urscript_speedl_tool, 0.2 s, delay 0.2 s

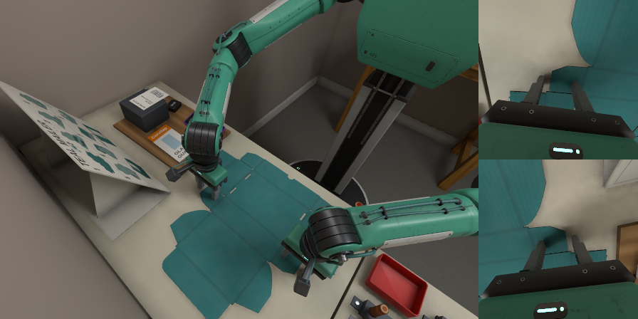R -55 612 385, 1 100 -3, -75 3 66, 49. L 176 611 185, -7 100 5, -75 -9 66, 51. Base. Camera 626, 5 77 64, 100 -6 0

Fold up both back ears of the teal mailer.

speedl(in_tool([0.002, -0.004, -0.013, 0.00, 0.00, 0.00]), a=5) # right
rq_move(138) # right
speedl(in_tool([0.003, 0.068, -0.011, 0.00, 0.00, 0.00]), a=5) # left
rq_move(139) # left
set_base([0.000, 0.000, 0.00])
